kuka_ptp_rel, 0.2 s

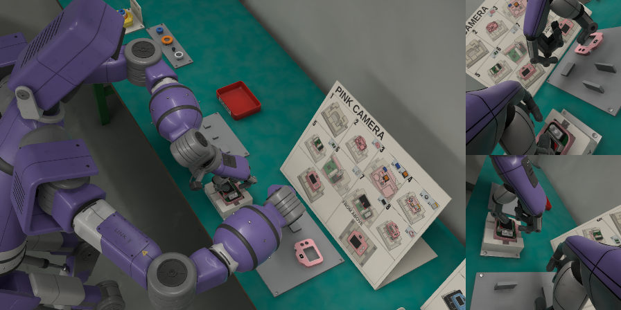R joints 104 73 -72 92 111 -62 -47, 521 -325 80, 0 1 -100, 53 85 1, 27, tips 16 18 106, 16 77 108, 6 43 74, -10 40 66. L joints 118 -9 -95 88 48 -87 78, 480 -190 63, 5 15 -99, -95 32 0, 11, tips 17 -28 106, 18 -66 108, 6 -43 74, -10 -40 66. Torso joints 343. Base. Camera -6 -1117 1437, 30 57 -76, 89 -46 0

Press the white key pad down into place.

R: PTP_REL {A1 0.01, A2 0.03, A3 0.03, A4 -0.02, A5 0.05, A6 -0.03, A7 -0.05}
R: GRIP(27.3)
L: PTP_REL {A1 -0.91, A2 -4.08, A3 0.70, A4 -4.99, A5 -0.11, A6 -5.74, A7 3.22}
L: GRIP(11.4)
